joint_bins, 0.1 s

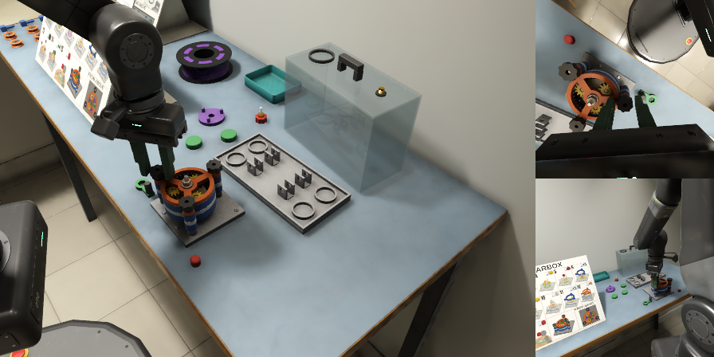R joints -17 22 114 0 44 138, 394 34 86, 0 0 -100, -85 52 0, 32. Torso joints 458. Base. Camera 407 -542 567, 22 70 -68, 95 -31 -1

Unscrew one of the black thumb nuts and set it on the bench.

128 128 128 128 128 133 0 128 128 128 128
